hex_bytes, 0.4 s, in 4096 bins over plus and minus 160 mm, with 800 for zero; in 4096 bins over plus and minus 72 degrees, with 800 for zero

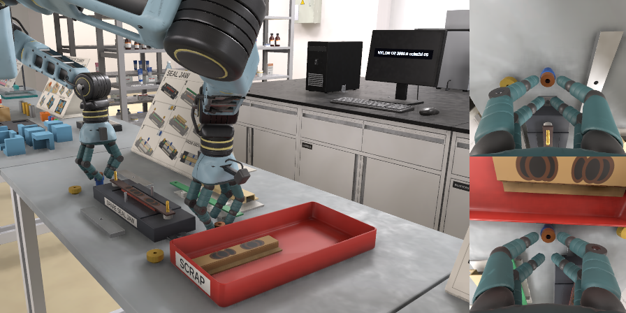R -38 343 796, -4 100 6, -79 0 -61, 26, tips 19 -21 131, 19 21 131, -19 13 129, -19 -12 128. L -336 345 1077, 4 100 -6, 80 0 61, 25, tips 18 21 131, 19 -21 131, -19 -13 128, -19 12 128. Base. Camera 1232, 0 27 96, 100 0 0

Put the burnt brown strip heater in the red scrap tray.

68786A64C80180D800BE18008008008007E87FF80082280E8007D980D7D58086EB7FF807800BDA8008008008008008008007D981180083381B800800800
